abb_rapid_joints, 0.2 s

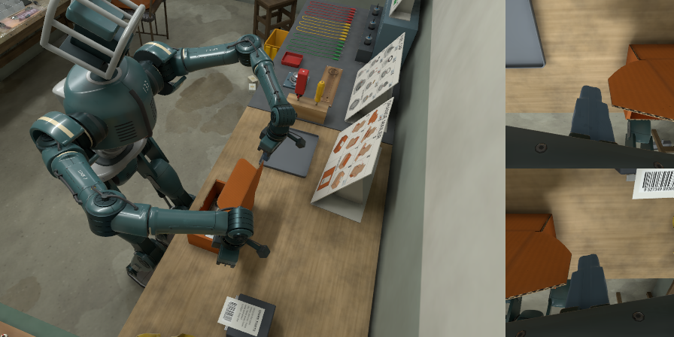R joints 99 24 -105 56 -72 98 -171, 561 -210 182, -22 -3 -98, 36 -93 -5, 0. L joints 107 32 -111 81 114 -89 39, 499 179 188, -18 0 -98, -10 -99 2, 0. Torso joints 385. Base. Camera 804 -584 1100, -27 58 -77, 88 47 5
T_ROB_R: MoveAbsJ [99.4,24.0,-104.8,55.9,-71.8,97.7,-170.7], vmax, fine, tool0;
T_ROB_R: g_MoveTo 0.0;
T_ROB_L: MoveAbsJ [107.0,31.7,-110.7,80.7,113.7,-88.8,38.7], vmax, fine, tool0;
T_ROB_L: g_MoveTo 0.0;
Set_torso [384.6];
Set_base [0.0,0.0,0.0];

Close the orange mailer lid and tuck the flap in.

T_ROB_R: MoveAbsJ [99.5,24.1,-104.8,56.0,-71.9,97.6,-170.6], vmax, fine, tool0;
T_ROB_R: g_MoveTo 0.5;
T_ROB_L: MoveAbsJ [105.8,31.0,-110.2,77.5,115.7,-90.2,38.9], vmax, fine, tool0;
T_ROB_L: g_MoveTo 0.5;
Set_base [0.0,-0.1,0.0];
